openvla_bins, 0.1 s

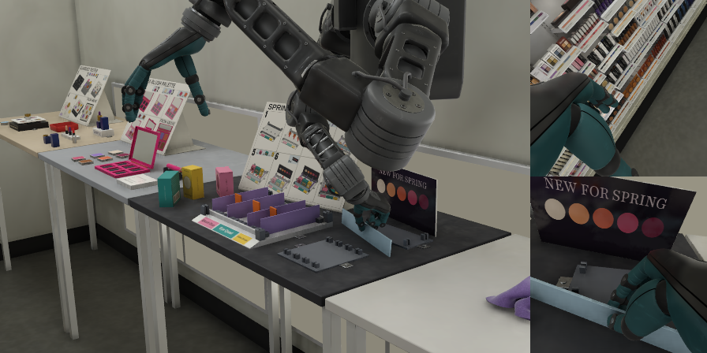R 253 125 1807, -10 78 62, 94 -13 32, 0, tips 15 38 123, 23 54 125, 6 52 125, -10 40 64. L -158 -108 1176, 4 97 25, 100 -6 8, 96, tips 15 12 123, 21 -106 124, 4 -106 125, -12 -107 122. Base. Camera 617, -4 -97 -25

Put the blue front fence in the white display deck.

128 124 127 128 128 128 0 128 128 128 128 127 128 128 128 128 128 128 127 128 128 128 128 128 128 255 128 128 128 128 128 128 128 128 128 128 128 128 128 128 128
